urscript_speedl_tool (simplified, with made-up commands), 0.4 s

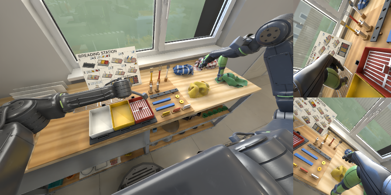R 309 276 412, 0 100 0, -35 0 94, 96, tips 15 -12 123, 21 106 124, 4 106 125, -13 107 122, -28 104 102. L -132 440 415, -33 93 17, -14 13 -98, 12, tips 15 -28 124, 15 -66 126, 7 -44 74, -10 -41 66, -21 -39 59. Base. Camera 1370, 0 75 66, 100 0 0

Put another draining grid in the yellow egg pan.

right: speedl(in_tool([0.000, 0.000, 0.000, 0.00, 0.00, 0.00]), a=5)
right: rq_move(0)
right: set_thumb([0.000, 0.000, 0.000])
right: set_index([0.000, 0.000, 0.000])
right: set_middle([0.000, 0.000, 0.000])
right: set_ring([0.000, 0.000, 0.000])
right: set_little([0.000, 0.000, 0.000])
left: speedl(in_tool([-0.162, -0.051, 0.078, 0.28, 0.11, 0.96]), a=5)
left: rq_move(225)
left: set_thumb([0.000, 0.000, 0.000])
left: set_index([0.000, 0.000, 0.000])
left: set_middle([0.000, 0.000, 0.000])
left: set_ring([0.000, 0.000, 0.000])
left: set_little([0.000, 0.000, 0.000])
set_base([0.000, 0.000, 0.000])
